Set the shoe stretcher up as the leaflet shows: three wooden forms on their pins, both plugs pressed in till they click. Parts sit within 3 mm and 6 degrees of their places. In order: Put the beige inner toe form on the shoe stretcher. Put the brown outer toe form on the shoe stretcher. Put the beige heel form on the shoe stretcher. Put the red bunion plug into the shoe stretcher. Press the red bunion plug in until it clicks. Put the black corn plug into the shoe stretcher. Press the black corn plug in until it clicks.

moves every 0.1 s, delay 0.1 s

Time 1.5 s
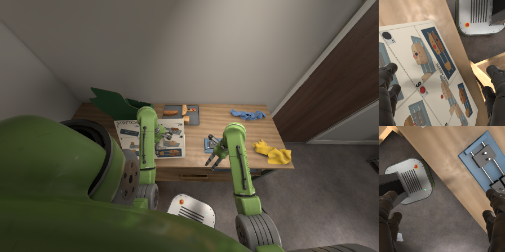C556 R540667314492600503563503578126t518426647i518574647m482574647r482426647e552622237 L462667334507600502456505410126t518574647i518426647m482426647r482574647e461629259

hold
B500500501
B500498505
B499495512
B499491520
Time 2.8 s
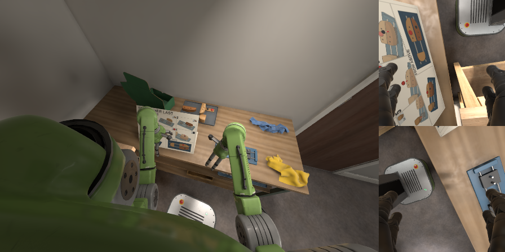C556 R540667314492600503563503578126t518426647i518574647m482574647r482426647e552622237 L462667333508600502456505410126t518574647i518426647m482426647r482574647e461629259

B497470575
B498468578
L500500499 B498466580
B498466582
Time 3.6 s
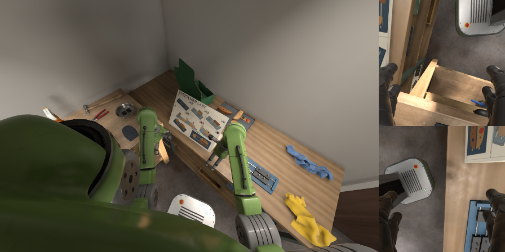C556 R540667314492600503563503578126t518426647i518574647m482574647r482426647e552622237 L462667333508600502456505410126t518574647i518426647m482426647r482574647e461629259

B498467580
B498469577
B498470573
B498471569
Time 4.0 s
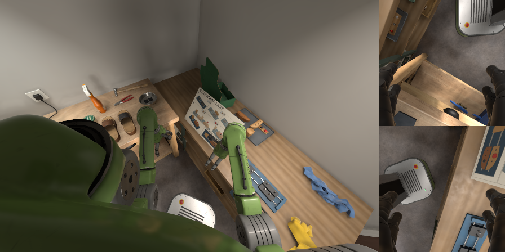C555 R540667314492600503563503578126t518426647i518574647m482574647r482426647e551622237 L462667334508600502456505410126t518574647i518426647m482426647r482574647e460629261

B498473564
B497476559
B498479553
B498481547
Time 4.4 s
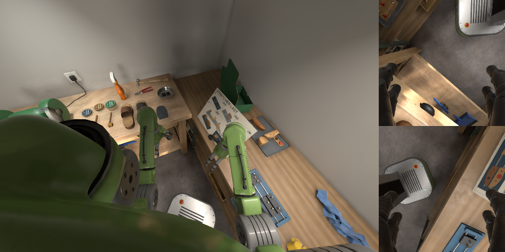C555 R540667314492600503563503578126t518426647i518574647m482574647r482426647e551622238 L461667334507600502456505410126t518574647i518426647m482426647r482574647e460629259

B498483540
B498486533
B499490525
B499493517
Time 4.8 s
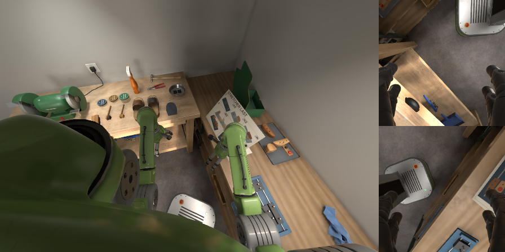C555 R540667314492600503563503578126t518426647i518574647m482574647r482426647e551622238 L461667334507600502456505410126t518574647i518426647m482426647r482574647e460629259

B500496509
hold
hold
hold
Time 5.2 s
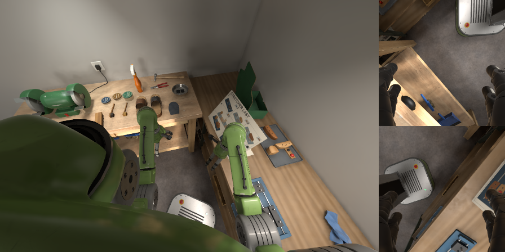C556 R540667314492600503563503578126t518426647i518574647m482574647r482426647e552622237 L462667333507600502456505410126t518574647i518426647m482426647r482574647e461629259

hold
hold
R511491502502504500500t500502500i500498500m500498500r500502500
R522482506504509499500t500508500i500492500m500492500r500508500
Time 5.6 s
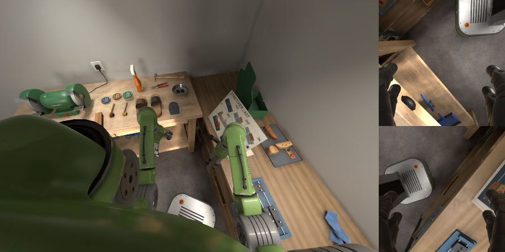C556 R541665314492600504565502576126t518427647i518573647m482573647r482427647e552622237 L462667333507600502456505410126t518574647i518426647m482426647r482574647e461629259

R531476511506514499500t500512500i500488500m500488500r500512500
R537474515507516499500t500511500i500489500m500489500r500511500
R541474518508517499500t500508499i500490499m500490499r500511499
R543475519508517498500t500505500i500489500m500489500r500511500
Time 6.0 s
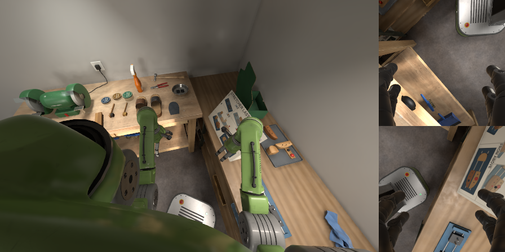C556 R557655321495599515580495559102t518441647i518559647m482559647r482441647e554619239 L462667333507600502456505410126t518574647i518426647m482426647r482574647e461629259

R543477519507517498500t500505500i500489500m500489500r500511500
R544478519508518498500t500506500i500488499m500488499r500512499
R545480519508518498500t500508500i500489495m500489495r500511495e510499515
R546482518508518498500t500508500i500488490m500488490r500512490e512500516
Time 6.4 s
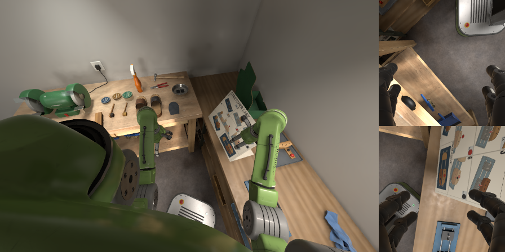C556 R574646329501597525592489538083t518447647i518546646m482546646r482454646e557617244 L462667333507600502456505410126t518574647i518426647m482426647r482574647e461629259

R547483518508518498500t500509499i500489486m500489486r500511486e513500516 Le500500500
R548485518509518498500t500509495i500496493m500496493r500504493
R548488517509518498500t500509491i500497494m500497494r500503494
R549491516508518498500t500509488
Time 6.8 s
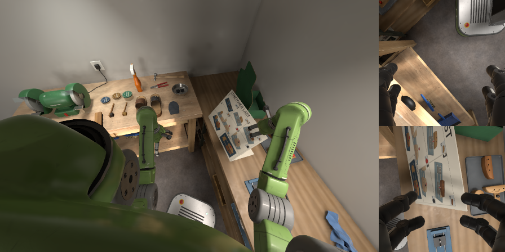C556 R597638339512593535598484507057t518460642i518534633m482534633r482466633e564615253 L462666333507600502456505410126t518574647i518426647m482426647r482574647e461628259

R549493516508518498500t500504494r500501498
R549496516509518498500t500503496
R550500515509518497500t500502496
R551503513509518497500t500503501i500495499m500495499r500505499
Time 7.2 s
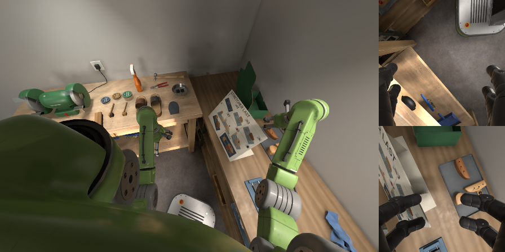C556 R619637347524588541596483479050t518466633i518532631m482532631r482468631e571614259 L462666333507600502456505410126t518574647i518426647m482426647r482574647e461628259

R550507511509518498500t500499501i500500501m500500501r500499500
R549511509509518498500t500501499i500499500m500499500r500501500
R548516507508518497500i500502501m500502501r500498501
R547521505508518497500m500502500r500499500
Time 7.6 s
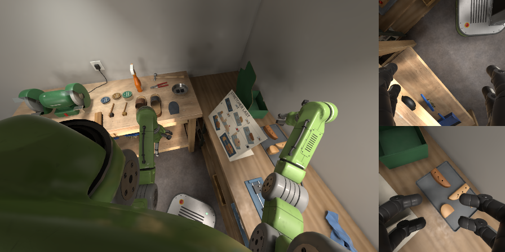C556 R642641351537583542587486452047t518468632i518531631m482531631r482469631e578614264 L461666333507600502456505410126t518574647i518426647m482426647r482574647e461628259

R545526503509518498500t500500499
R542531502509518498500i500501500
R539536501508518497500
R535539501508518497500
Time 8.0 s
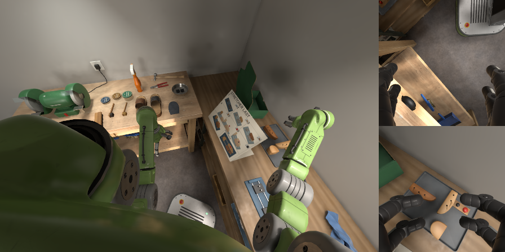C556 R661654353550577539570491429048t518468632i518532632m482533631r482468631e584616267 L461666333507600502456505410126t518574647i518426647m482426647r482574647e460628259

R530540501508517498500
R526540502508516498500
R520535503507514498500
R513527503505510498500
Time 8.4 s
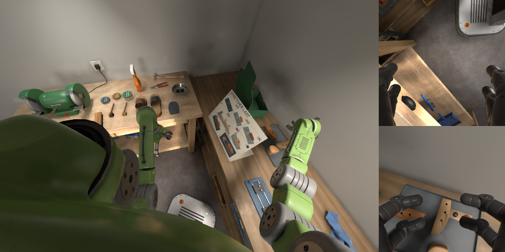C556 R674671354560572534551498414049t518468631i518532632m482533631r482468631e589615272 L461666333507600502456505410126t518574647i518426647m482426647r482574647e460628259

R505515502503505498500
hold
R497500500
R498499499500500500500
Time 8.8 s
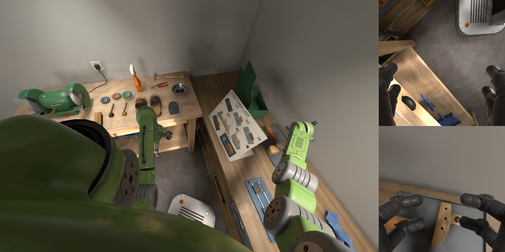C556 R676674354563571533547500412049t518468631i518532632m482533631r482468631e590615273 L461666333507600502456505410126t518574647i518426647m482426647r482574647e460628258

hold
R499500500
R499504500e500502501 L500504500
R499511499e500511501 L499512499e500511500
